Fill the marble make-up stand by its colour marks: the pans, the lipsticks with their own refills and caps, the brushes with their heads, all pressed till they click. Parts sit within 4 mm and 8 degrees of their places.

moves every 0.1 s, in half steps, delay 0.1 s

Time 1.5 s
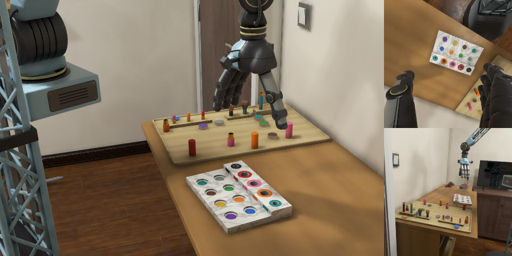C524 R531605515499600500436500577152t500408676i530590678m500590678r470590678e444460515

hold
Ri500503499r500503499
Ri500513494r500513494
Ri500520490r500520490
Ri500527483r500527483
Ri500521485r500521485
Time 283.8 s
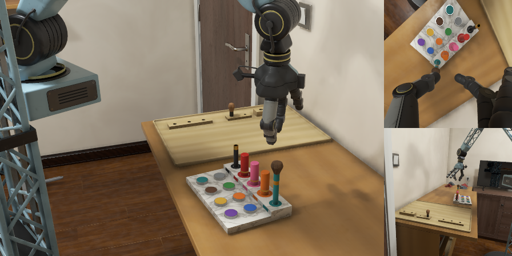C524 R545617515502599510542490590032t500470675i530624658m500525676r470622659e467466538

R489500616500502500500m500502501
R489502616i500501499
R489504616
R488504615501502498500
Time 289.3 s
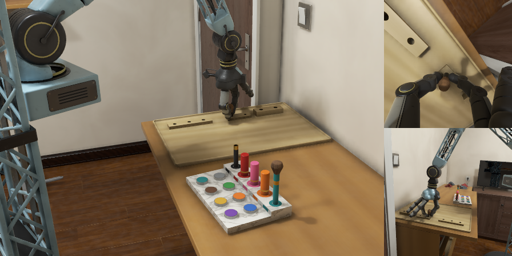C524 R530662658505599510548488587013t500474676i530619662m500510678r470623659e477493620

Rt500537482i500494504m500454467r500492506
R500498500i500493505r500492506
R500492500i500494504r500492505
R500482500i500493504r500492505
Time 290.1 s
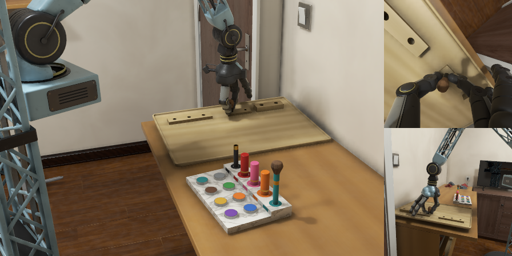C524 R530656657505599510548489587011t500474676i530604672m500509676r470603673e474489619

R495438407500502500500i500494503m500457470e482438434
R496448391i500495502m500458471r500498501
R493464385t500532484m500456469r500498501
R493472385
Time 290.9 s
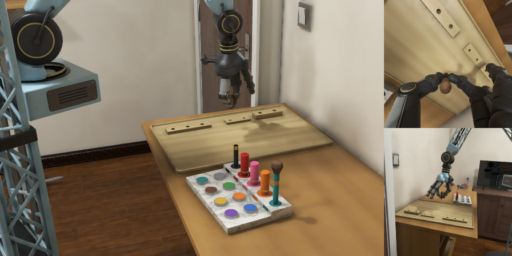C524 R528638618505599511549488587007t500479674i530595676m500509677r470597676e469470590

R493486382
R495488383
R493490382
R493494382499502502500
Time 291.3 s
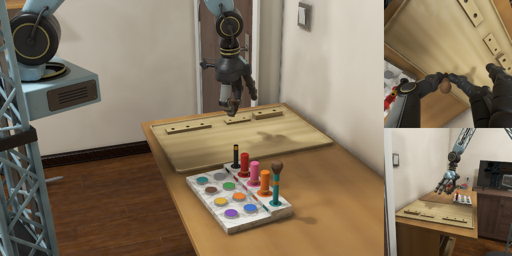C524 R527635594505599511548488587007t500479674i530595676m500509677r470597676e468465574

R495494383
R495498383
R493502392t500528487i500499501m500459472r500498500
R493504406t500531485m500455468r500499500
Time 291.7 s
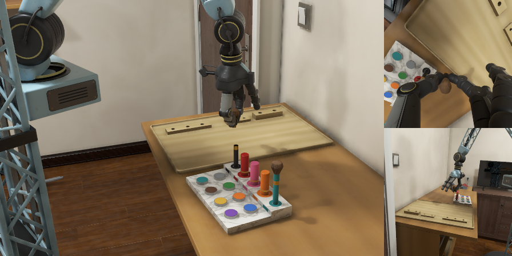C524 R526634570505599511549488586007t500479674i530595676m500509677r470597676e467464558

R495508432498502499500t500530486m500456470r500498501e500504468
R498510453t500527488i500499500m500460474r500498501
R500510476t500522491i500497501m500467480r500495502
R501506488t500517494i500496502m500474486r500495502
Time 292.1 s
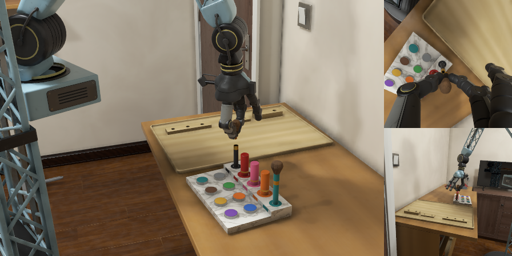C524 R525635555506599510550488586007t500479674i530594677m500509677r470595676e467464549

Rt500513496i500497501m500479490
Ri500500499r500500499
hold
Ri500503499r500503499
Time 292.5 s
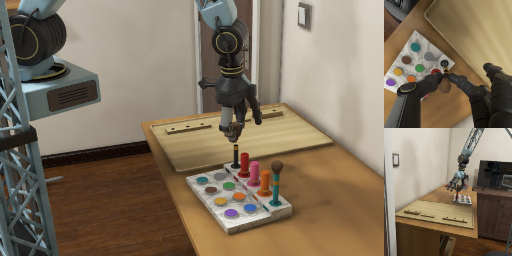C524 R525636553506599510550489586009t500478675i530590678m500509677r470590678e468465549

hold
hold
hold
Ri500501499r500501500
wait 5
R499502504491500499500
R500504507484500499500
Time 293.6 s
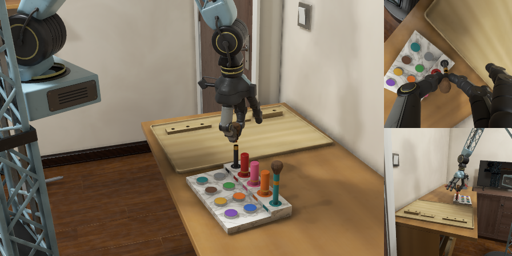C524 R525636553506599510550489586009t500478675i530594676m500510677r470595677e467465549

R501504513479500498500t500516494m500476487e505500575
R500504510479500498500t500520492m500471484r500500499e503500570
R499506504487500498500t500523490m500467480e505502547
R498508503t500519492i500499501m500471484r500499500
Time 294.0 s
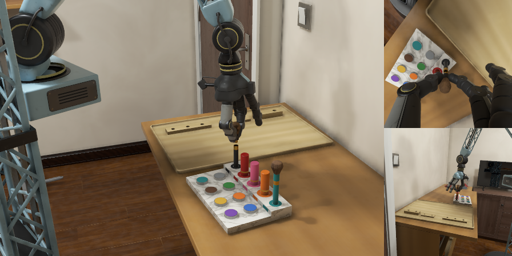C524 R525637554507600498550498587008t500478675i530594676m500509677r470594677e468465561

R500510500m500472484
R501510498t500514495i500498501m500478489r500498501
R500510500i500499500r500499500
R499510502
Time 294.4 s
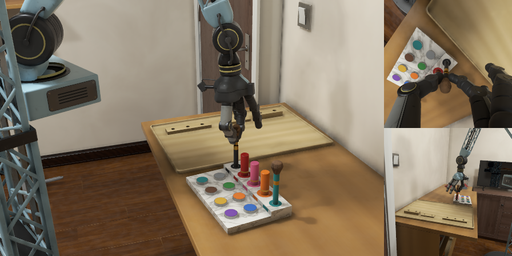C524 R525639555507600496550500587008t500478675i530593677m500510677r470593677e470466564

Ri500501500r500501500
Rt500516494i500502500m500476487
Rt500519492m500471483r500501500
Rt500522490m500466480
R498504499t500527487m500460474
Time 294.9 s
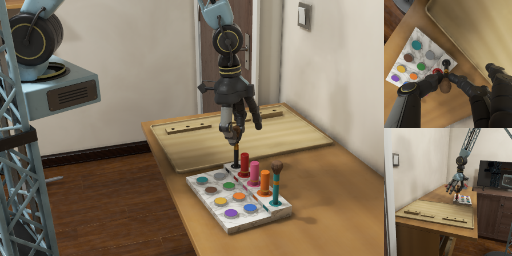C524 R525639555507600495550500587008t500478675i530595677m500510677r470594677e471466564

R498506499t500530485m500456470
R498508499t500531484m500455467
R498510499501498498500
R498510499m500454467
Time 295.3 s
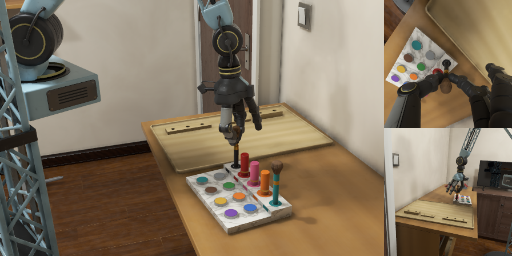C524 R525640555507600495550500587007t500479674i530595677m500510677r470594677e471467564

R498512499503500499500
R500512500
R500512500
hold
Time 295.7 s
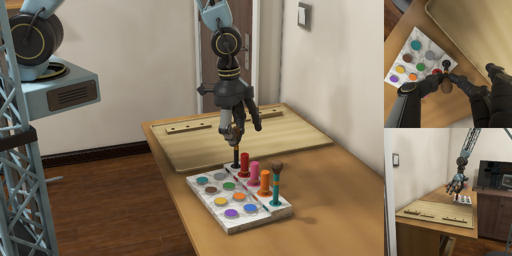C524 R525641554508600496549499587007t500480674i530595677m500510677r470594677e471467562

Rm500455468
hold
R498510499503500499500
R498516499507500500500
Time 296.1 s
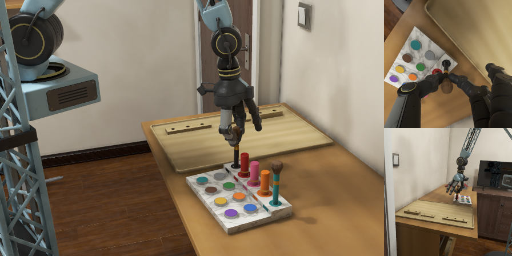C524 R525641554508600497549499587007t500480674i530595677m500510677r470594677e471467562

R499522494512500501500
R499528494515500503500
R499532494515500503500
R499530497511498502500
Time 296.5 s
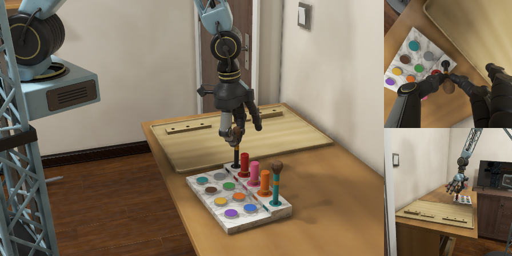C524 R525641554508600503549493587006t500482672i530595677m500512677r470594677e472467554

hold
R499528502
hold
R497528501503502502500
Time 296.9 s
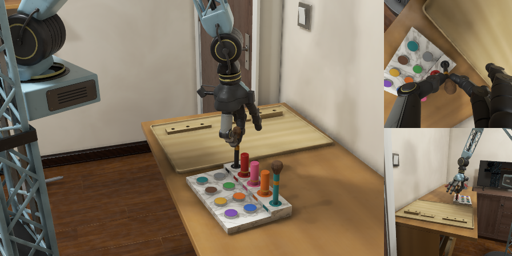C524 R525642554508599506549490587006t500483671i530595677m500512677r470594677e472468548

R498528499508502503500t500526488
R499528497512500503500
R501528496514500505500
R501528496515500506500
